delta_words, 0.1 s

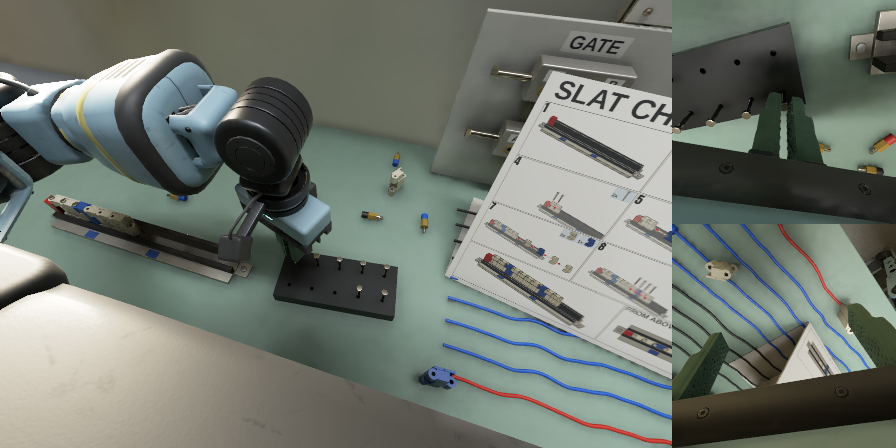R 613 278 -36, -1 100 1, -74 0 -67, 110. L -64 373 221, -1 100 1, -80 -1 61, 7. Base. Head 17 54. Camera 434, 0 81 58, 100 0 0

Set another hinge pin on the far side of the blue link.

L up 16 close 7 B500500500 E500499
